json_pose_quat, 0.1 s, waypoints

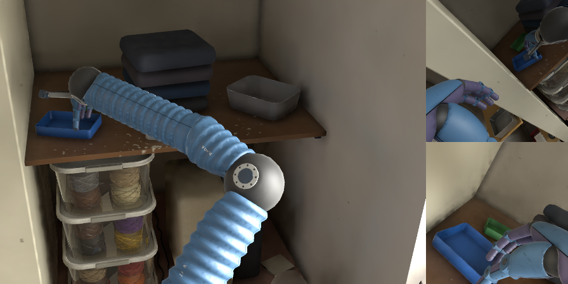R 732 -252 66, 34 18 -92, 93 -20 30, 31, tips 15 18 144, 23 64 142, 6 65 142, -10 65 137. L 437 -48 267, 0 0 -100, -100 0 0, 116, tips 15 27 139, 23 -111 142, 6 -111 142, -10 -112 137. Camera -666 -278 718, 86 -22 -47, -24 -97 2
{"right": {"position": [0.732, -0.252, 0.066], "rotation": [0.039, 0.749, 0.633, 0.191], "gripper": 0.031, "thumb": [0.015, 0.018, 0.144], "index": [0.023, 0.064, 0.142], "middle": [0.006, 0.065, 0.142], "ring": [-0.010, 0.065, 0.137]}, "left": {"position": [0.437, -0.048, 0.267], "rotation": [0.000, -0.707, 0.707, 0.001], "gripper": 0.116, "thumb": [0.015, 0.027, 0.139], "index": [0.023, -0.111, 0.142], "middle": [0.006, -0.111, 0.142], "ring": [-0.010, -0.112, 0.137]}}

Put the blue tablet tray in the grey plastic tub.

{"right": {"position": [0.748, -0.236, 0.068], "rotation": [0.036, 0.747, 0.640, 0.178], "index": [0.023, 0.065, 0.142]}, "left": {"position": [0.437, -0.047, 0.267]}}
